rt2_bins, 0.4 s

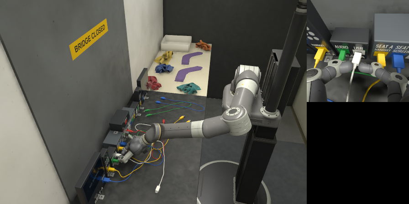R 675 396 49, 75 17 -64, 13 -99 -11, 10, tips 0 -22 158, 30 126 155, 0 11 157, -30 126 156. Camera 226 1206 1047, 24 -78 -58, -96 -27 -3

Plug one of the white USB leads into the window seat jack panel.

0 122 127 128 128 128 128 255 128 128 128 128 128 128 128 128 128 128 128 128
